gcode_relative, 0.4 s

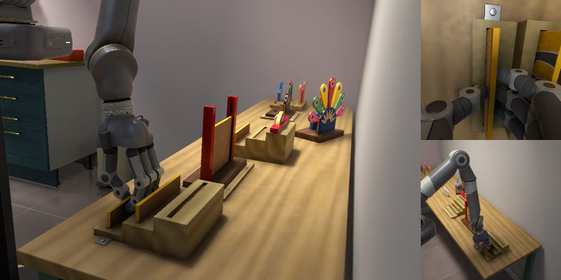R 404 -253 47, 16 -7 -98, 91 -38 18, 4, tips 0 -15 177, 30 13 178, 0 12 179, -30 12 179. Base. Camera 527 -975 386, 5 96 -28, 100 -3 6

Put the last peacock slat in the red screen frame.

G91 G1 X-0.4 Y0.2 Z7.5 A0.0 B0.0 C0.0 S0.0
M100 (thumb) 0.0 12.4 -8.4
M100 (index) 0.0 -8.6 -3.7
M100 (middle) 0.0 -7.3 -3.6
M100 (ring) 0.0 -8.6 -3.7
